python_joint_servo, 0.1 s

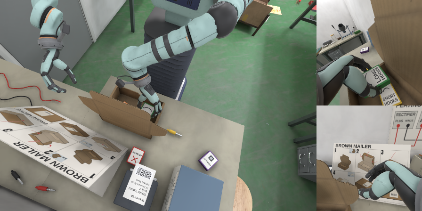R joints 93 68 -90 87 -103 27 -106, 658 -193 1073, 19 68 -70, 96 -27 0, 30, tips 13 18 105, 18 61 105, 4 60 105. L joints 108 18 -111 69 -131 104 -46, 595 61 959, 40 -3 -92, -8 -100 -1, 47, tips 13 -9 104, 18 -69 105, 3 -69 105. Torso joints 264. Base. Camera 832 139 1552, -43 -7 -90, -36 93 10
right.servo_j([1.620, 1.188, -1.571, 1.520, -1.793, 0.463, -1.853])
right.gripper.move(0.030)
right.move_thumb(0.013, 0.018, 0.105)
right.move_index(0.018, 0.061, 0.105)
right.move_middle(0.004, 0.060, 0.105)
left.servo_j([1.893, 0.308, -1.944, 1.197, -2.286, 1.814, -0.801])
left.gripper.move(0.047)
left.move_thumb(0.013, -0.009, 0.104)
left.move_index(0.018, -0.069, 0.105)
left.move_middle(0.003, -0.069, 0.105)
torso.move(0.264)
base.move(0.000, 0.000, 0.000)

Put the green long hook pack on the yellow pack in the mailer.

right.servo_j([1.622, 1.186, -1.571, 1.522, -1.798, 0.465, -1.847])
right.move_index(0.018, 0.060, 0.106)
left.servo_j([1.888, 0.245, -1.940, 1.113, -2.276, 1.814, -0.824])
left.gripper.move(0.032)
left.move_thumb(0.014, -0.024, 0.102)
left.move_index(0.018, -0.059, 0.104)
left.move_middle(0.003, -0.065, 0.104)
